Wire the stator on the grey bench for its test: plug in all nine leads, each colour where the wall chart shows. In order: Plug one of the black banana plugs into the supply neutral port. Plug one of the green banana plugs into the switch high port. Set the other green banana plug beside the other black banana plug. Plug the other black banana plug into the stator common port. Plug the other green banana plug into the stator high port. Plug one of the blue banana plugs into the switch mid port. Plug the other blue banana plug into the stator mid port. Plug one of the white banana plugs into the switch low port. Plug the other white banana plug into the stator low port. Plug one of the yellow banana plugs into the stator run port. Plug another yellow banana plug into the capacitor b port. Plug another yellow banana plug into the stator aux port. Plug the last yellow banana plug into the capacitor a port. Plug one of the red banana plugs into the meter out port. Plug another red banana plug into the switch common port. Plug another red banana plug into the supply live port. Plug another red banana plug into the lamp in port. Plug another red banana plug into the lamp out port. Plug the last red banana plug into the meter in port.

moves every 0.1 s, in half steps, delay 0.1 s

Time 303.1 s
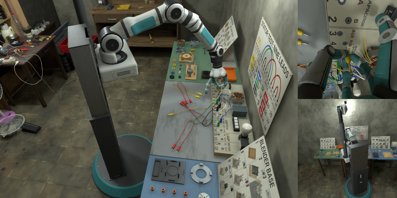C541 R596734536514594470551467421008t500491643i589471645m509509644r490509644l411471645e518601538

hold
R500498497
R501496498
hold
R500498497
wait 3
R496504499500498503500t500521484m486484486r515483485
R494510501501498506500t500522483m485483485r516483484
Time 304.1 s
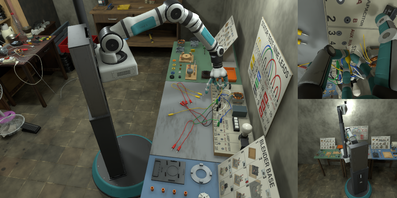C541 R596734536514594470551467421008t500491643i589471645m509509644r490509644l411471645e518601537

R496514499r516482484
R498512499
R498508499
R498508499
R498508499
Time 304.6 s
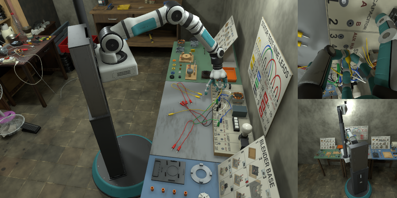C541 R596737536512595470553468421007t500491643i589471645m509509644r491509644l411471645e519604538

R498508499501498498500
R497506498
hold
hold
hold
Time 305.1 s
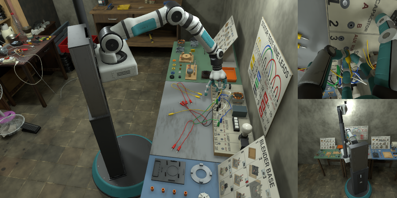C541 R596738536513595470553468422007t500491642i589471645m509509644r491509644l411471645e519605538

R497506498
R497510498503502500500
R497516498504502498500
R497516500504500498500
R495518504
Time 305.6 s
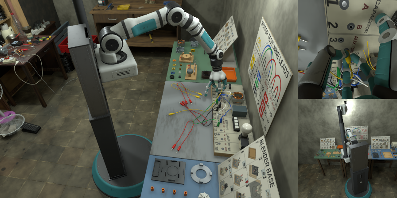C541 R596740536513595472553469421007t500492642i589471645m509509644r490509644l411471645e520606537

R495520504501500498500
R496522499
R494524495502500501500
R492526497
R493526502
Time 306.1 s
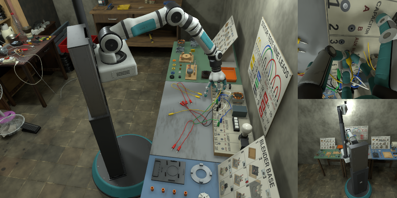C541 R595741537515595473552469421006t500494640i590472644m509510644r489509644l411471645e520606537

R493528502
R497528500
R498528499
hold
hold
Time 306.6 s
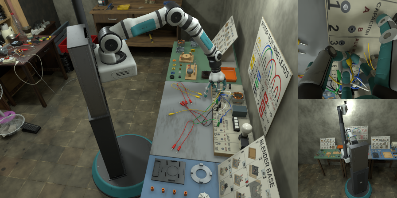C541 R595741537517595474552470420006t500495640i590473644m509510644r488509645l411471645e520606537

R497512498t500516487i498498501r517482483l499500500
R498500499t500508494i502497499m488489490r513487489l493498497
R502496497t500490505i509494495m497505501r503504500l487496493
R501496496t500479509i515492491m505512505r496514505l483494489
R498494496t500479509i520490486m506513505r495515505l484495489
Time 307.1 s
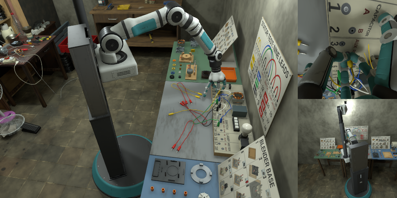C541 R595741538515595474552470420001t500497638i595471642m510504642r489502641l403468641e519605537

R499492494499500502500i515493488m505513504r496516505l488496491
R502488491508500506500m501509502r497514504l492498494
R501484488519500512500m499504501r501512503
R501484488525500514500m499501500r501510502
R503484490526500512500i502500498r501507502
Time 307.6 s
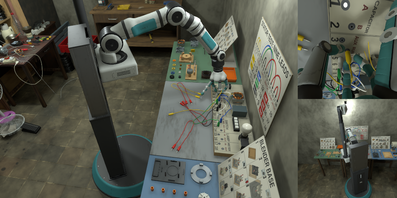C541 R595739536509598482554480418031t500477646i609464632m513519647r486519647l388464630e520604535

R503484490526500512500l498499498
R503486490523500513500i502500498r500502501
R501490493515500507500i502499498r500501500
Ri502499498r500499500l500500499
R498498499502500501500r500499500
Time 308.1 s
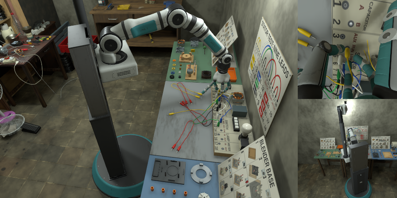C541 R596736535501600500555499416032t500477646i607465634m513519647r487522648l387463629e521604527

Rr500498500
hold
Rr500498500l499500500
Rl500500501
Rr499499500l500500501
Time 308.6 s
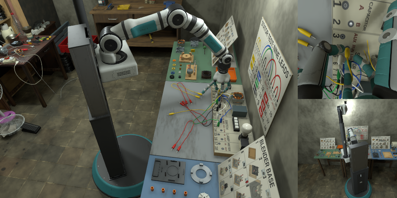C541 R596736535500600500555500416030t500477646i607465635m513519647r487520647l387463628e521604527

R496498499r499499499
hold
hold
hold
R500500500501502498500
R503502500
